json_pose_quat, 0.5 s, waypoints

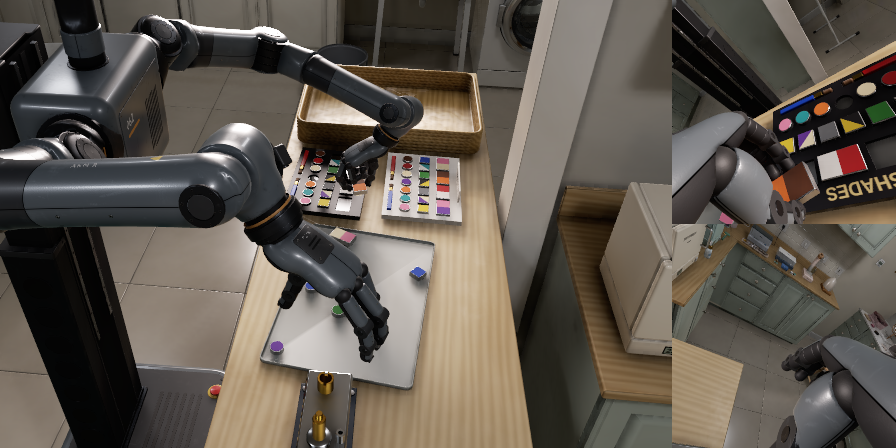R 503 -486 451, 0 0 -100, 94 -35 0, 96, tips 17 -13 122, 29 106 123, 6 107 125, -18 107 121. L 516 309 74, 4 1 -100, 97 25 4, 30, tips 16 -22 124, 26 -69 125, 6 -70 124, -13 -42 58. Base. Camera 534 -1025 1033, -4 77 -63, 100 7 2
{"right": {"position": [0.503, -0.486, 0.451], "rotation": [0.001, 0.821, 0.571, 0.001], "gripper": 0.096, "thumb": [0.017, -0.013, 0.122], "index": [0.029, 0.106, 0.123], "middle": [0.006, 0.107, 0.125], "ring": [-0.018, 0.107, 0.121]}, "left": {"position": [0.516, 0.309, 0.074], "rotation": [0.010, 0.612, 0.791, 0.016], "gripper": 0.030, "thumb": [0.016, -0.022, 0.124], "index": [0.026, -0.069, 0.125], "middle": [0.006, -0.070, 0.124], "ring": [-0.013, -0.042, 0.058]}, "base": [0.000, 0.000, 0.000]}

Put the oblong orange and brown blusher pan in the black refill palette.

{"right": {"rotation": [0.003, 0.818, 0.575, 0.001]}, "left": {"position": [0.495, 0.424, 0.051], "rotation": [-0.002, 0.729, 0.684, 0.024], "gripper": 0.016, "thumb": [0.018, -0.029, 0.123], "index": [0.026, -0.065, 0.124], "middle": [0.006, -0.068, 0.124], "ring": [-0.013, -0.041, 0.059]}}
